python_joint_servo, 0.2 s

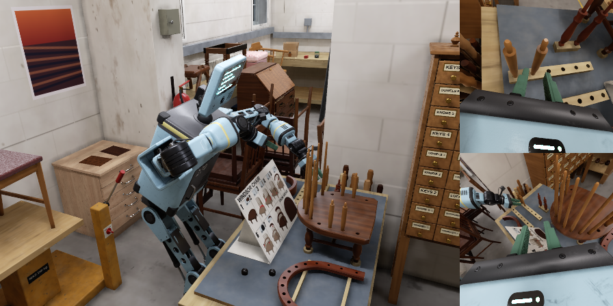R joints 151 46 -94 127 -90 44 41, 445 -31 1187, 48 67 -57, 81 -59 -1, 30. L joints 113 78 -111 103 -112 17 18, 571 409 860, 71 -28 -64, -37 -93 1, 30. Torso joints 407. Base. Camera 890 -1379 1755, -40 83 -39, 91 42 -2
right.servo_j([2.641, 0.797, -1.649, 2.221, -1.572, 0.775, 0.710])
right.gripper.move(0.030)
left.servo_j([1.968, 1.356, -1.937, 1.806, -1.952, 0.296, 0.322])
left.gripper.move(0.030)
torso.move(0.407)
base.move(0.000, 0.000, 0.000)

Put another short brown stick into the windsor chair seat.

left.servo_j([1.934, 1.329, -1.934, 1.774, -1.984, 0.267, 0.350])
